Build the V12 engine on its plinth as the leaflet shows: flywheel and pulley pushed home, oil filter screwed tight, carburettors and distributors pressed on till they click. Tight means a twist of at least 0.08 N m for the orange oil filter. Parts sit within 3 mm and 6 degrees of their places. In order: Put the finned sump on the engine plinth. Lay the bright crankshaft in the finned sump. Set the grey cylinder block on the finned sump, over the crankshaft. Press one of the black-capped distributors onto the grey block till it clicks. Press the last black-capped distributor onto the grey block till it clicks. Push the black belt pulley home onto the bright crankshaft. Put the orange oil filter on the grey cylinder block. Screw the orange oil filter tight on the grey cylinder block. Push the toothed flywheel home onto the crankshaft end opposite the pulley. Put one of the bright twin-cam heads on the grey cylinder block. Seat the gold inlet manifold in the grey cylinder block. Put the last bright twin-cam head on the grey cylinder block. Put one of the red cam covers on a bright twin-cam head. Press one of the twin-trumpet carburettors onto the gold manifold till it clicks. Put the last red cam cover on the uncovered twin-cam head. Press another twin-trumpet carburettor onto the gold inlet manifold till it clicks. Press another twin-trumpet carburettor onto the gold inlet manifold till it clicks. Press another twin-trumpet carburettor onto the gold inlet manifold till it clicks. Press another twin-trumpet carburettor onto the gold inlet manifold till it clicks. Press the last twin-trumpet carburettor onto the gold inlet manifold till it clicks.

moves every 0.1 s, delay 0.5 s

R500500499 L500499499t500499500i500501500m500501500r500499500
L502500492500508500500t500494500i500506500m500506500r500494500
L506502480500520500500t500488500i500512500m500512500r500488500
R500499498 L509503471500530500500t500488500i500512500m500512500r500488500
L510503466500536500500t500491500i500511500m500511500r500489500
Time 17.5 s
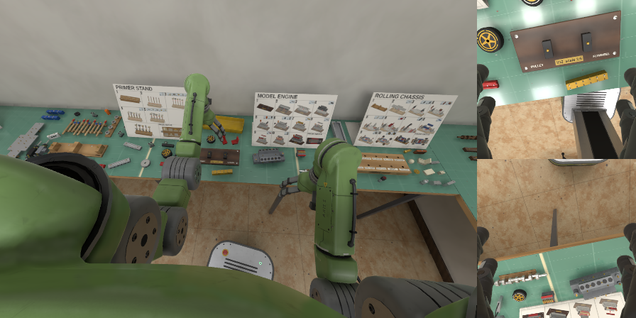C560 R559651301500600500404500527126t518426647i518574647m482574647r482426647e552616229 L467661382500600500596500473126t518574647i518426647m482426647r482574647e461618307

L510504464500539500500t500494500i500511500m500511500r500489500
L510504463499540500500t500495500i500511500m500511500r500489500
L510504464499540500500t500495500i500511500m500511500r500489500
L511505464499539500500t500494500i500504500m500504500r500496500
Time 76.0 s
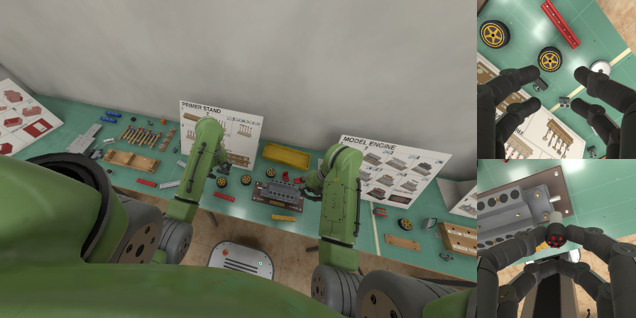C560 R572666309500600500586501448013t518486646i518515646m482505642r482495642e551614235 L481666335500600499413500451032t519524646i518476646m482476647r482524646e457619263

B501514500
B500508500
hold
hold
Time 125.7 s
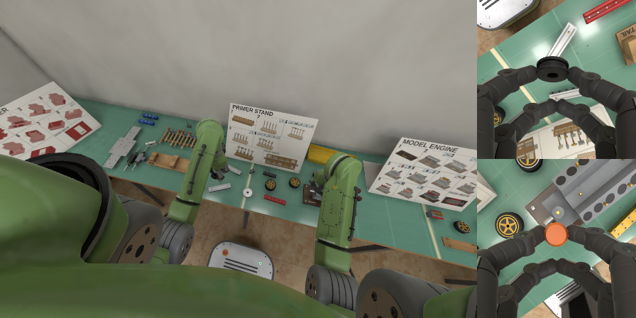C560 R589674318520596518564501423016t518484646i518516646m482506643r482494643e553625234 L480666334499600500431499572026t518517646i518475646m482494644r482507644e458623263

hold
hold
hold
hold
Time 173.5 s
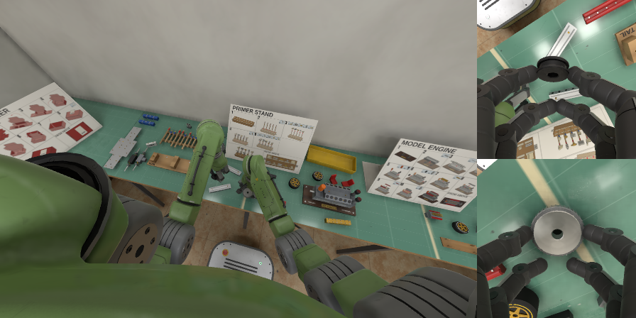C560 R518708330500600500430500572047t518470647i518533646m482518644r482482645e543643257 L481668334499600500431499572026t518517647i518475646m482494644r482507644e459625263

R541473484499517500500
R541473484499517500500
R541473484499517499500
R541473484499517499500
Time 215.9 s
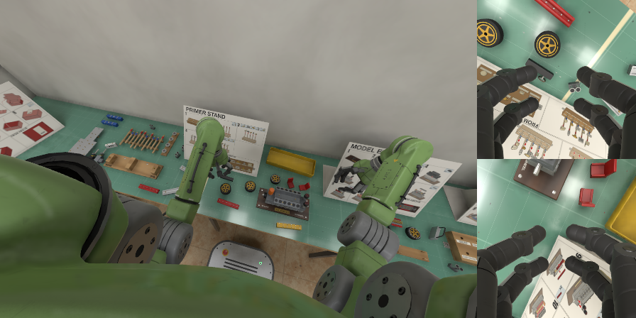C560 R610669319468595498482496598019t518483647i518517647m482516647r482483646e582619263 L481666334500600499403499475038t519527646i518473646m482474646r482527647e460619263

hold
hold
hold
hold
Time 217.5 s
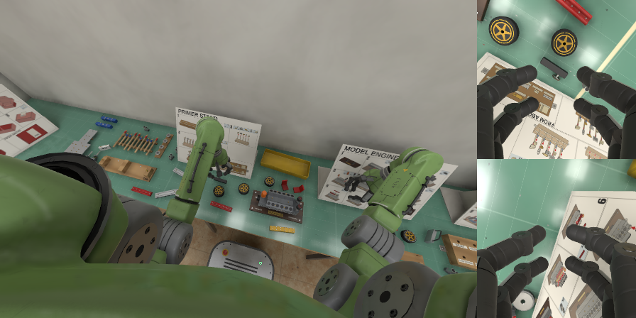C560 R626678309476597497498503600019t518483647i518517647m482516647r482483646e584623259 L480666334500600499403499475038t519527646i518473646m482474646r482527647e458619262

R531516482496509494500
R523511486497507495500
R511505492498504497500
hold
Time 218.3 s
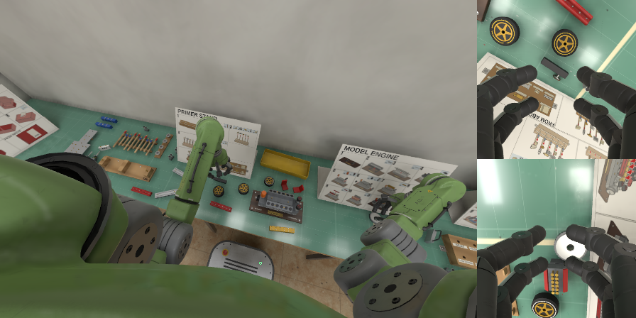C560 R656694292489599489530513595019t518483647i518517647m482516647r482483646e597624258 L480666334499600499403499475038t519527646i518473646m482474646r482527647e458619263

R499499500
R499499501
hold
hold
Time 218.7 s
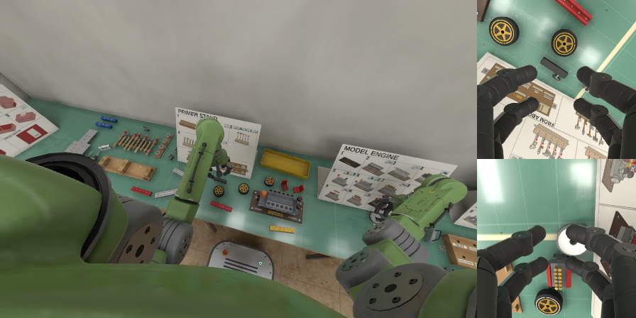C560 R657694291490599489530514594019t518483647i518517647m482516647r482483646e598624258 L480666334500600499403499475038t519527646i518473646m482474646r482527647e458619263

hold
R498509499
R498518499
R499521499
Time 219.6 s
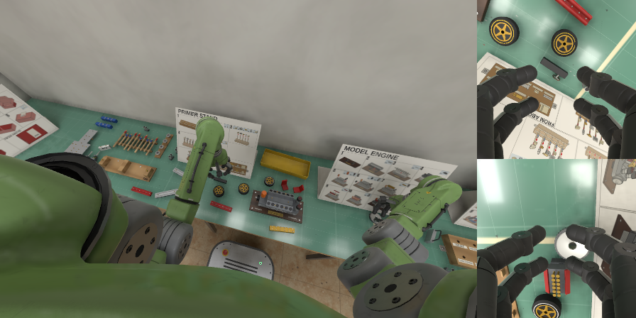C560 R657700292490599489530514594019t518483647i518517647m482516647r482483646e598624259 L480666334500600499403499475038t519527646i518473646m482474646r482527647e458619263

R493503496
R487501492
R483501490m500502500
R482501490
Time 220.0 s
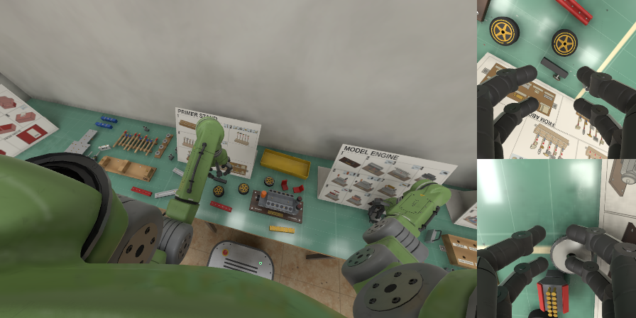C560 R657705292490599489530514594019t518483647i518517647m482516647r482483646e599625259 L480666334499600499403499475038t519527646i518473646m482474646r482527647e458619263

R482501491
R483501491
R484501491m500501501
R483501491
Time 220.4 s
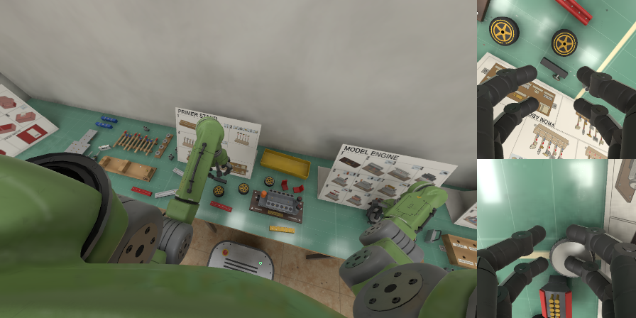C560 R654707290491599489530513594019t518483647i518517647m482516646r482483646e594629257 L480666334499600499403499475038t519527646i518473646m482474646r482527647e458619263

R483501490
R484500491
R492495495501500500500
R500491499503499498500t500497500i500503500m500503501r500497500
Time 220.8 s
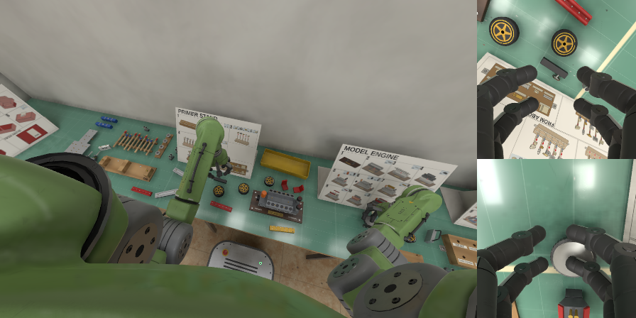C560 R647707287491599489530513595019t518483647i518517647m482517646r482483646e587633253 L481666334500600499403499475038t519527646i518473646m482474646r482527647e458619263

R509493503507498495500t500492500i500508500m500509500r500491500
R514498505509497492500t500487500i500514500m500513500r500486500
R510500503506498494500t500486500i500514500m500514499r500485500
Rr500490500
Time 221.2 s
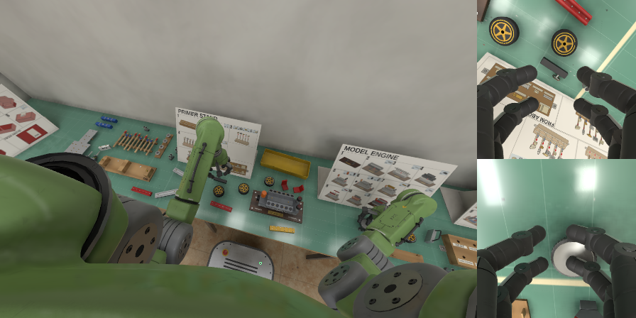C560 R642707284491599489530513595019t518483647i518517647m482518647r482483646e583635250 L481666334500600499403499475038t519527646i518473646m482474646r482527647e458619263

hold
R499499500t500499500m500502500
hold
R499504501
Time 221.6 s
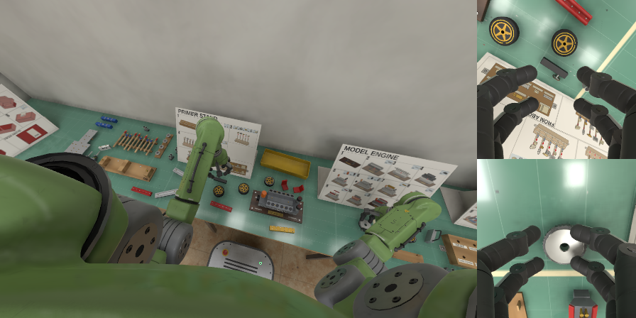C560 R646705285499600499527501596037t518473647i518526647m482527647r482474646e580637247 L480666334500600499403499475038t519527646i518473646m482474646r482527647e458619263

R499510502
R500512501501500500500
R500511500
R499506499
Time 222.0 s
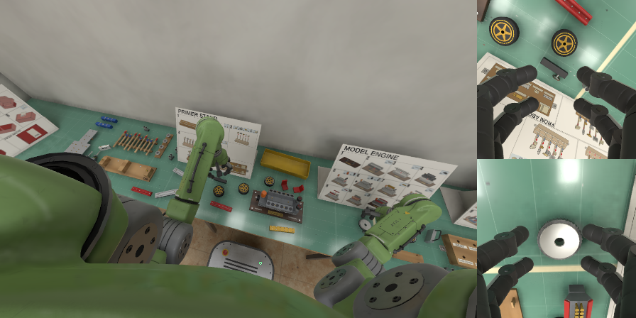C560 R646705286500600500527500596052t518466647i518533647m482534646r482466646e580637247 L480666334500600499403499475038t519527646i518473646m482474646r482527647e458619263

hold
Ri500501500
hold
Rt500503500i500497500m500497500r500502500
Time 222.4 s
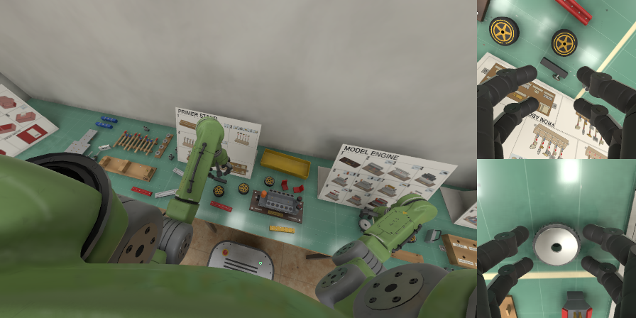C560 R646708286500600500527500596052t518466647i518534647m482534647r482466646e580637248 L480666334500600499403499475038t519527646i518473646m482474646r482527647e458619263

Rt500509500i500491500m500492500r500508500
Rt500502500i500497500m500497500r500502500
Rt500507498i500489498m500490498r500510498
Rt500512496i500481495m500482495r500518495
Rt500515496i500478494m500478494r500522494
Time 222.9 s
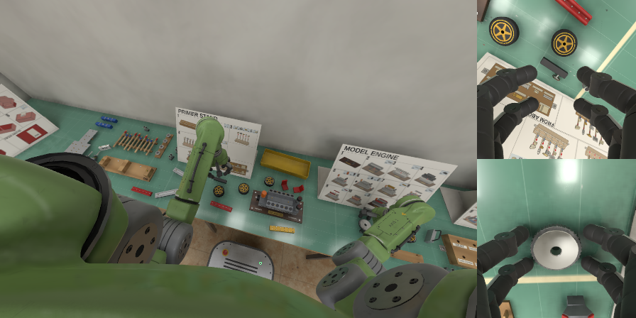C560 R647710287500600501528499596052t518466647i518534647m482534647r482467646e580637248 L481666334500600499403499475038t519527646i518473646m482474646r482527647e458619263

hold
hold
hold
hold
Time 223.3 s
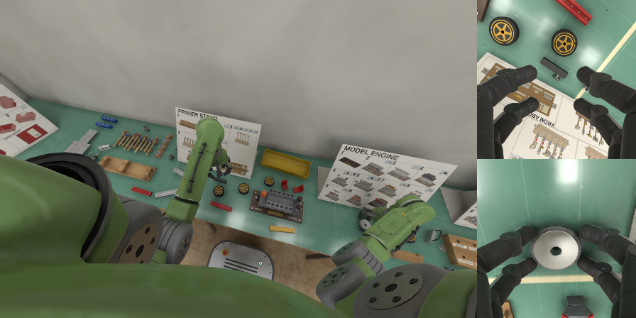C560 R647710287500600501528499596042t518471647i518529646m482529646r482471646e580637247 L481666334500600499403499475038t519527646i518473646m482474646r482527647e458619263

R498485500
R494470501500499500500
R482464507500495500500
R467468512499491500500
R459470515499489500500
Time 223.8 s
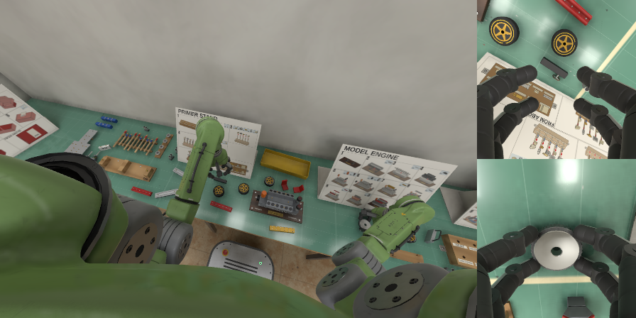C560 R646710286500600501527499596033t519475646i518524646m482526646r482475645e580638247 L481666334500600499403499475038t519527646i518473646m482474646r482527647e458619263

R456471516500488501500
R455472517500487501500
R455473517500487501500
R454473517500487501500
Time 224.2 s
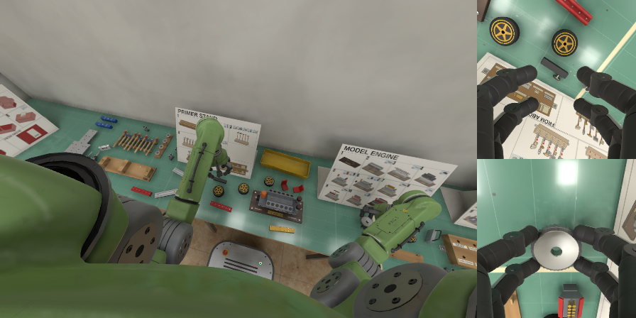C560 R639698289500600500521500598033t519475646i518524646m482525646r482475646e574637246 L480666334499600499403499475038t519527646i518473646m482474646r482527647e458619263

R454473516500488501500
R454472516500488501500
R454473517500487501500
R453476516499487502500
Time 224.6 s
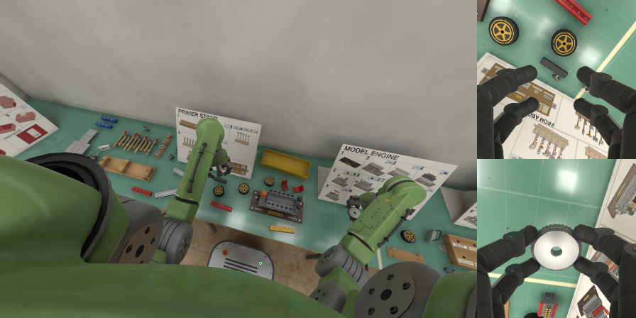C560 R621686296501600500503500600033t519475646i518524646m482525646r482475646e565636244 L481666334499600499403499475038t519527646i518473646m482474646r482527647e458619263

R451479514499487502500
R449485511500487501500
R447490509500487501500
R446495507500487501500
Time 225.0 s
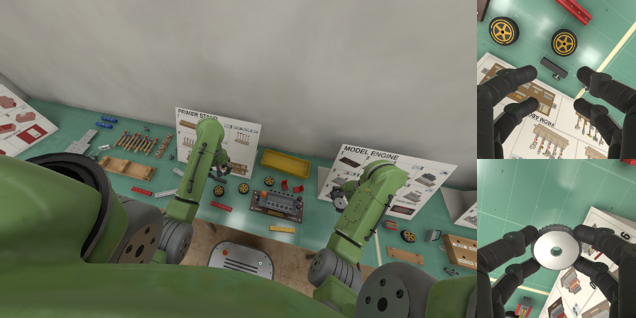C560 R604676303501600500487500599033t519475646i518524646m482525646r482475646e560634242 L481666334499600499403499475038t519527646i518473646m482474646r482527647e458619263

R445497506500487501500
R445499505500488501500
R445499506500488502500
R445499506500487502500
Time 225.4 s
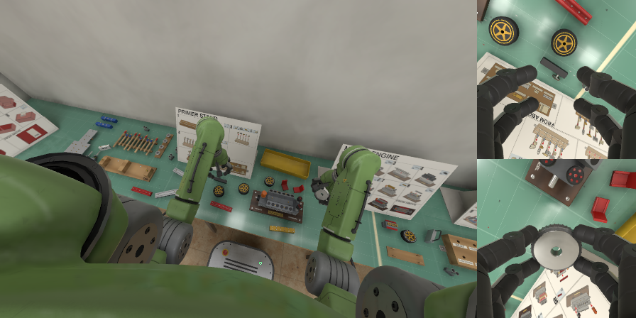C560 R580668309500600499466501594033t519475646i518524646m482525646r482475646e555630241 L481666334499600499403499475038t519527646i518473646m482474646r482527647e458619263

R446499505500487501500
R450499504500489501500
R456500504500490501500
R467503503501492501500
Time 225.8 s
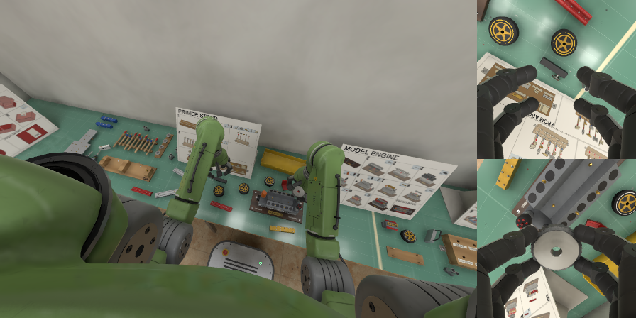C560 R557668313500600498449501586033t519475646i518524646m482525646r482475646e552630241 L481666334500600499403499475038t519527646i518473646m482474646r482527647e458619263

R478508501501495501500
R489512500
R497514500
R500509499
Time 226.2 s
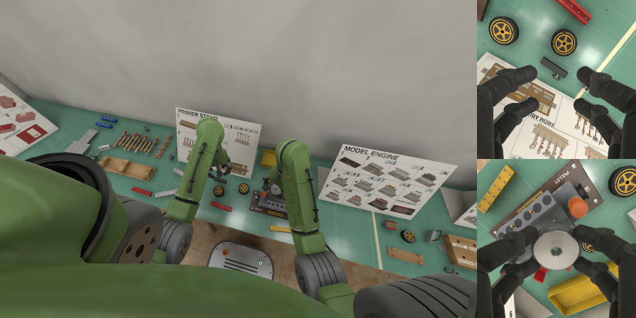C560 R536668315500600498435502576033t519475646i518524646m482525646r482475646e549630245 L481666334500600499403499475038t519527646i518473646m482474646r482527647e459619263

hold
R500499499500500501500
hold
hold
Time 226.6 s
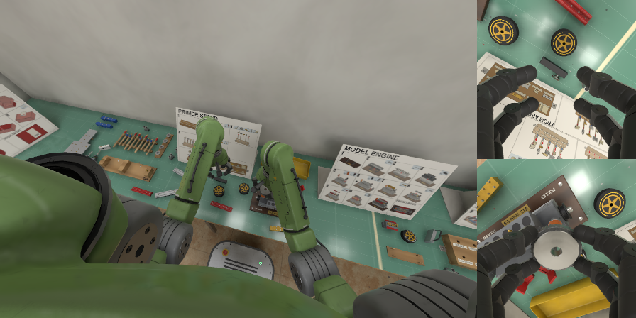C560 R530673316500600498432501573033t519475646i518524646m482525646r482475646e548633246 L481666334500600499403499475038t519527646i518473646m482474646r482527647e459619263

hold
Ri501484495m501482494r501519494
hold
R501500498
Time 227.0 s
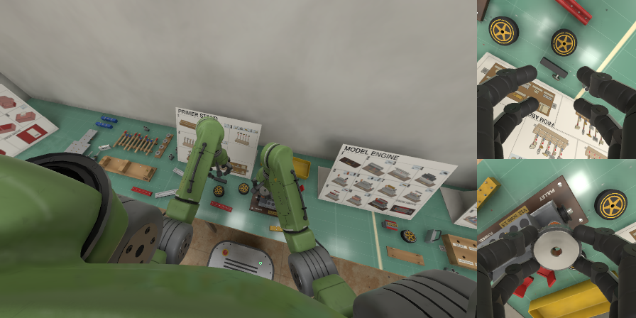C560 R530674316499600498432501573033t519475646i518524646m482525646r482475646e548635245 L481666334500600499403499475038t519527646i518473646m482474646r482527647e458619263

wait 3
R500501499
R500503498
R500504497
R500504497i501484495m501482494r501519494e501499497
Ri501484495m501482494r501519494e501498498
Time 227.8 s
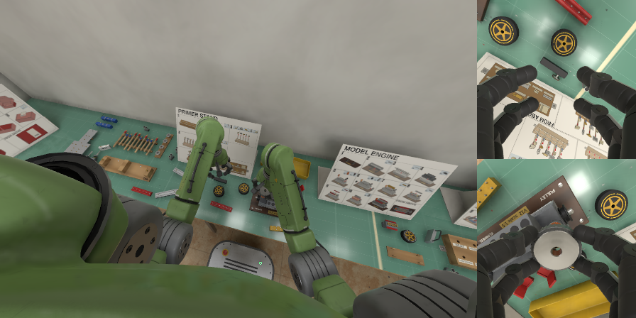C560 R530674316499600498432501573033t519475646i518524646m482525646r482475646e548635245 L481666334500600499403499475038t519527646i518473646m482474646r482527647e459619263

Ri501484495m501482494r501519494
R500500498i501484495m501482494r501519494
Ri501484495m501482494r501519494
Rt499509498i501488497m501486496r501514496
